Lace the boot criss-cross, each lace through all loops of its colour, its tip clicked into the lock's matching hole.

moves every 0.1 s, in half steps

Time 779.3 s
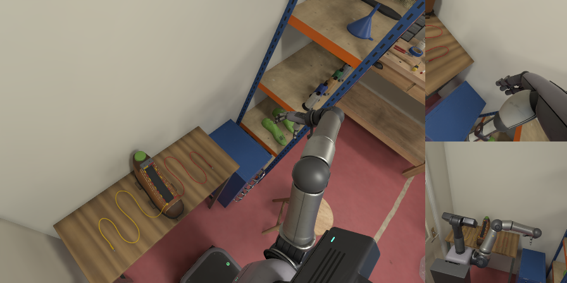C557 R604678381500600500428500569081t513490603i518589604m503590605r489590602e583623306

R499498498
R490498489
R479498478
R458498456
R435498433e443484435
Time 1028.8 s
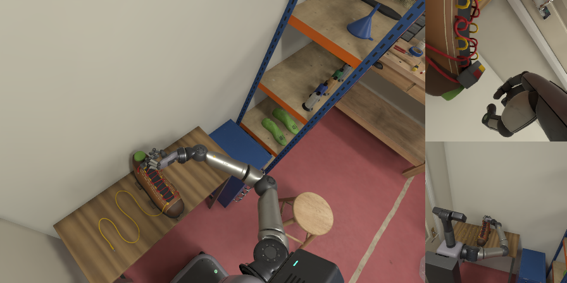C557 R468699349408500539461500408004t514527590i515552591m506537562r492534555e585703327

R512492503545496504500
R519488505573494507500
R525484509593492508500
R528486512608490508500
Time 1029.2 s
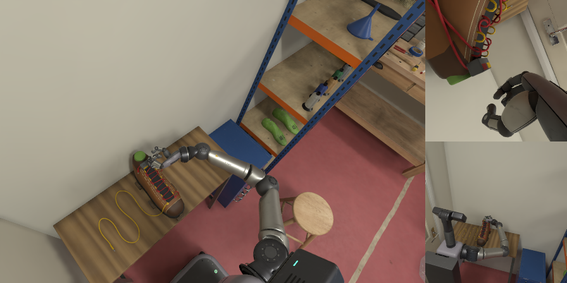C557 R471697350407484533464532412004t514527590i515552591m506537562r492534555e587703327

R529486516616488508500
R528492518618484509500
R528496520618482509500e512486501
R527500522616480506500e510482503
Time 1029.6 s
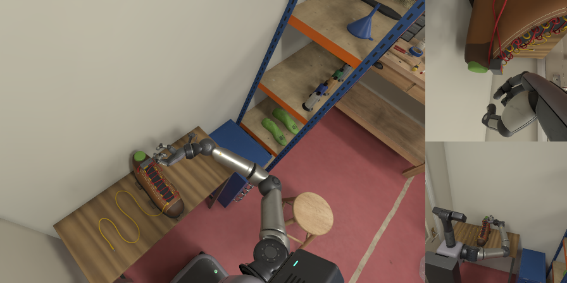C557 R475695352406466509467576444004t514527590i515552591m506537562r492534555e589701326

R525504523616478506500e507480504
R521508522617474504500e503478505
R519512522615472504500
R515516521615470502500
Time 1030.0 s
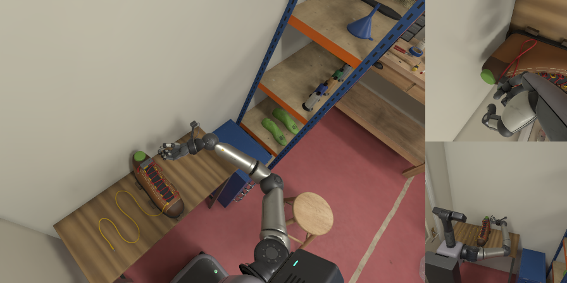C557 R479697355408468476469595493004t514527590i515552591m506537562r492534555e590698327

R513520520614468500500
R507520519614466500500
R504522518613462497500
R500524515611460495500
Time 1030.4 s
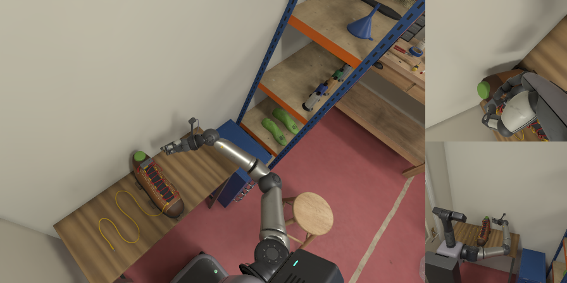C557 R480701357416492447466584542004t514527590i515552591m506537562r492534555e588697328

R497524512612458491500
R492528506611456488500
R487530503609454486500
R480534499608452483500
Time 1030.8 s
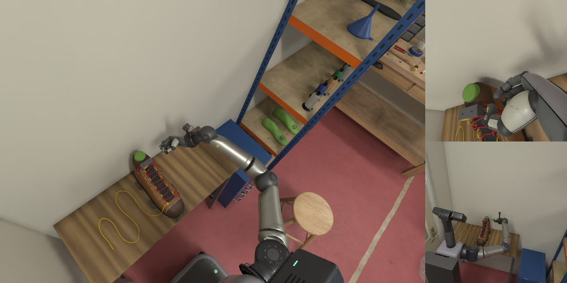C557 R480707358430532436456552573004t514527590i515552591m506537562r492534555e584696329

R474534495605452480500
R475532493592456481500
R477526492577464483500
R486516492551476489500
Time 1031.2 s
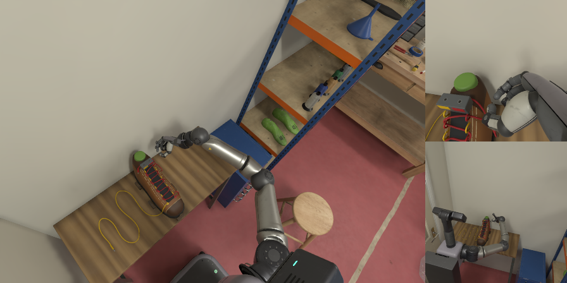C557 R477713358449567446442519579004t514527590i515552591m506537562r492534555e579694329

hold
hold
R499500498504498499500
hold
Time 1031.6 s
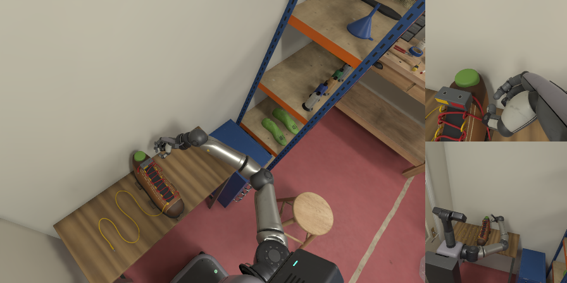C557 R476714358452572450439514578004t514527590i515552591m506537562r492534555e579694329

hold
hold
R494502492499506496500
R487506488499510489500
R481510485498514485500
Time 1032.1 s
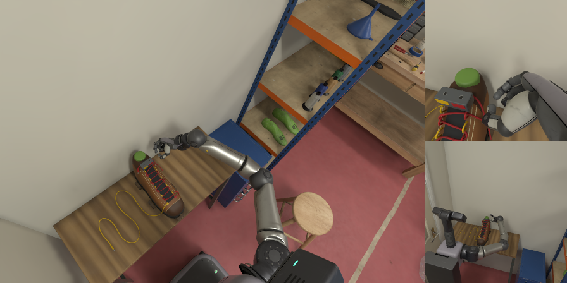C557 R475715357453573451441516580004t514527590i515552591m506537562r492534555e578694330

R479510484500514484500
R485508488499512487500
hold
hold
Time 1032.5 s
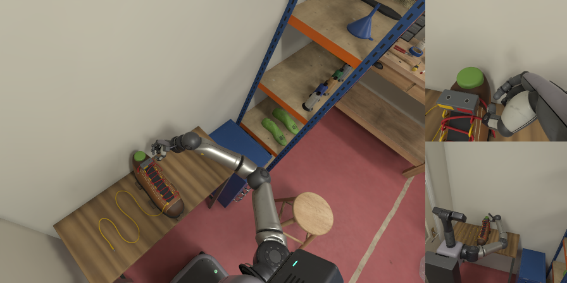C557 R473716356455576453447520583004t514527590i515552591m506537562r492534555e575692330

hold
R501498498
hold
R499498498502498501500
R499502498502494509500
R495508495502486517500
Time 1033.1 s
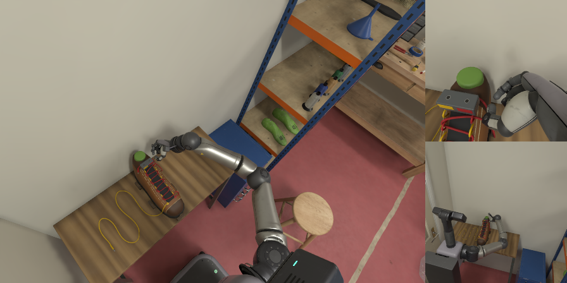C557 R473716356454576453447519582004t514527590i515552591m506537562r492534555e575692330

R494514492500482523500
R492516492502482525500
R492514490
R492512490
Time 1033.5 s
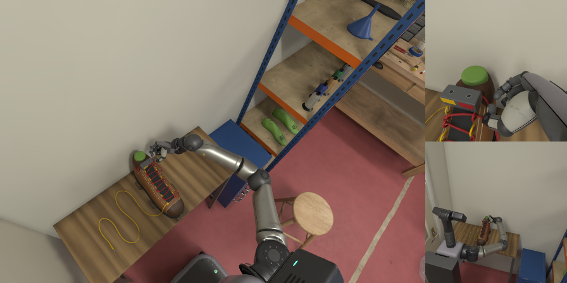C557 R472719355450570449438512577004t514527590i515552591m506537562r492534555e577696329

hold
R495502495499498502500
hold
R499500496
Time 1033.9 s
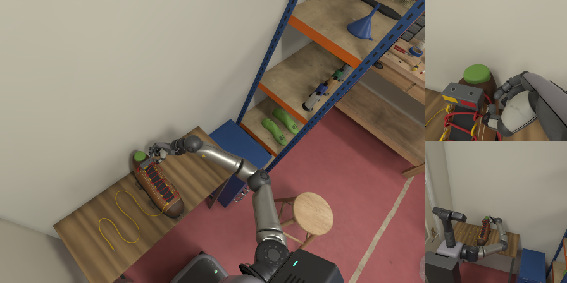C557 R471719354450569448437511577004t514527590i515552591m506537562r492534555e577697329

hold
hold
Ri500501501
hold
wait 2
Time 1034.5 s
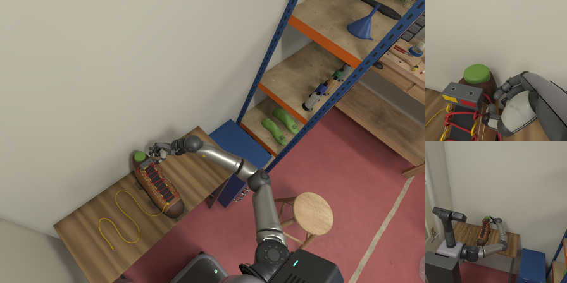C557 R471720354450569448437511576004t514527590i515552591m506537562r492534555e577697329

Ri500500501
Rt500504500i500495500
hold
Rt500504500i500495500
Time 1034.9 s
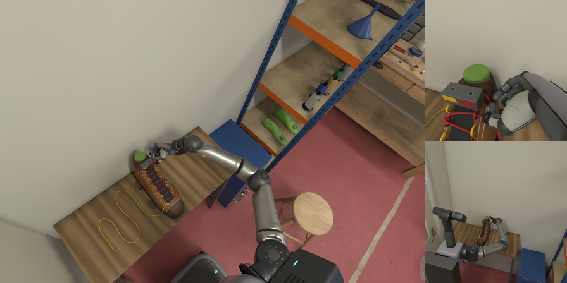C557 R471720354450569448437511576000t514530590i515548592m506537562r492534555e577697329

R499498498t500503500i501495500
Rt500503500i501495500
Rt500503500i501495499
Rt500503500i500496499
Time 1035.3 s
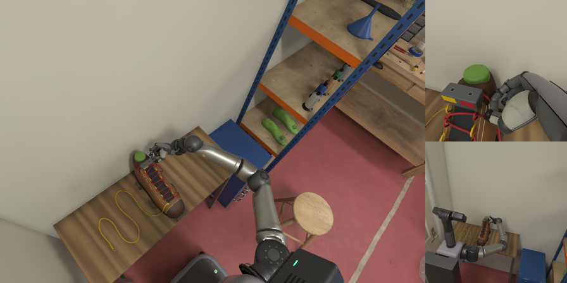C557 R471720354450569448437511576000t514533591i516543592m506537562r492534555e577697329

Rt500504500i500496499
Rt500505500
Rt501502498i501498498
Rt501505496i501495496m500500498r500500498
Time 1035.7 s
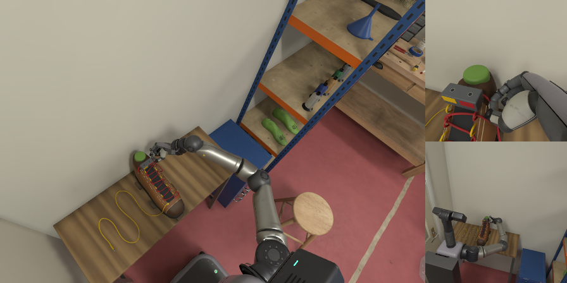C557 R471719354450569448437511576000t514534592i516543593m506537562r492534555e577697329

Ri501494496m500500497
Rt501505497r500500497
Rm500500497
Rr500500498
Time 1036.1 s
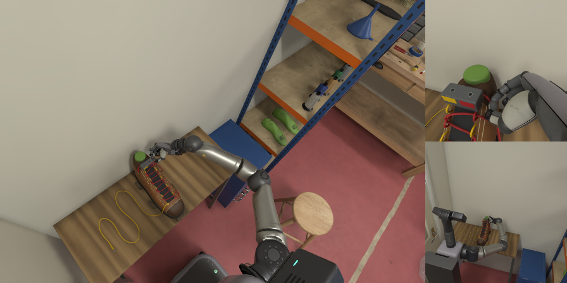C557 R471720354450569448437511576000t514533591i516543592m506537559r492534552e577697329

Rm500500497r500500498
Rr500500498
R499498498m500500497r500500498
R504496501r500501498
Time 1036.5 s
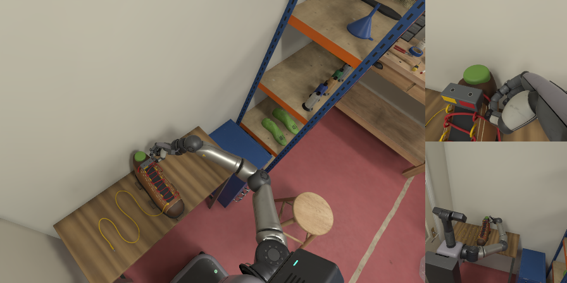C557 R471720354450569448437511576000t514533591i516543592m506537556r492534550e577697329

R507492506
R512490509
R512490509t501504498i501496498r500501499
R509492506m500500501r500501500
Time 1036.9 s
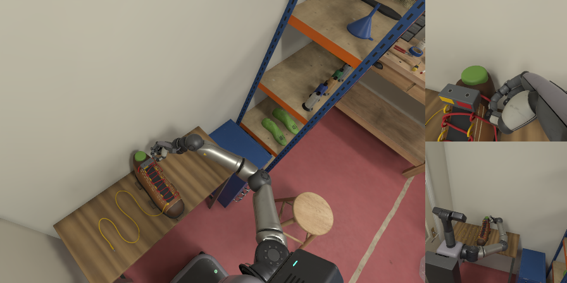C557 R472719356450569448436511576000t514533591i516543592m506537554r492535549e577697329

Rm500500502r500500501
Rt500504498
R501498498r500499502
Rm500500501
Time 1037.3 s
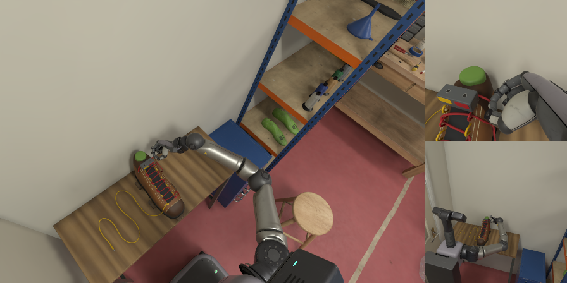C557 R473718356450569448436511576000t515533591i516543592m506537556r492535550e578696329

hold
hold
hold
hold
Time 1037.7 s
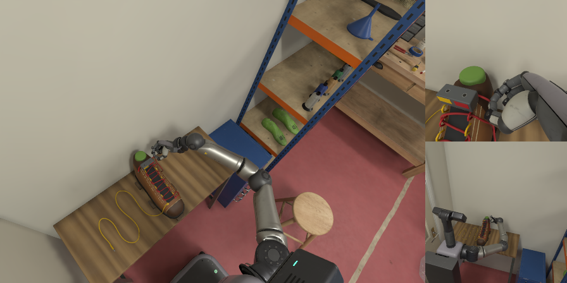C557 R473718356450569448437511576000t515533591i516543592m506537557r492534551e578696329

hold
hold
R505494503510500492500
R510490509521498483500
R517484515533498476500e495476505
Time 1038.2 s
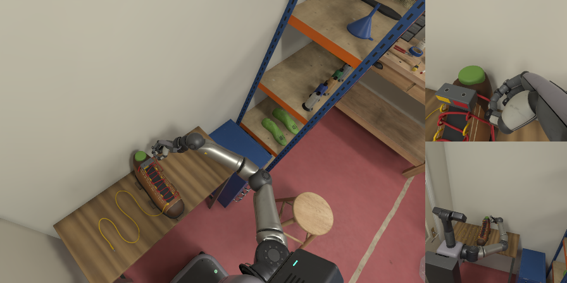C557 R474718357452572451437510577000t515533591i516543592m506537557r492534551e578695329

R520480518539496469500e495474503
R526482519539496469500
R532484521536496472500
R535488524531498475500
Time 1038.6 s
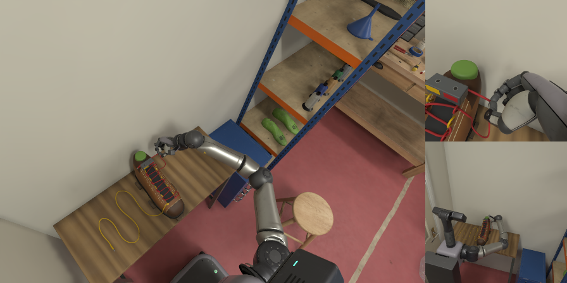C557 R478716360465587466436505577000t515533591i516543592m506537557r492534551e577692330

R539490525529498479500
R537492522524498481500
R532492519521498485500
R524494513
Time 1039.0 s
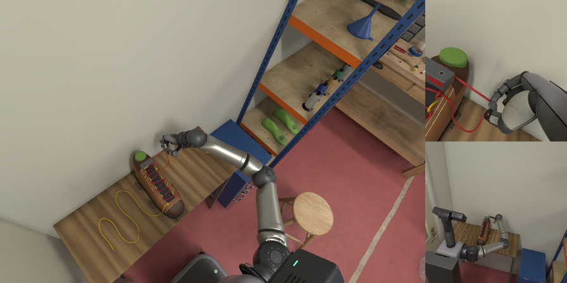C557 R484715365474594478436501577000t515533591i516543592m506537557r492534551e579689330

R513496506508500494500
hold
hold
hold
